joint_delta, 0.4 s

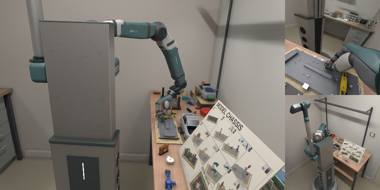R joints 56 81 73 71 -139, 245 -336 57, -45 -3 -89, -4 100 -1, 0, tips 11 46 122, 17 50 124, 7 44 69. Torso joints 835. Base. Camera -805 -270 539, 95 5 -32, 6 -100 3

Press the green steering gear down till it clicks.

R501512488500499501t505501500i500496498m500500499 B500500500
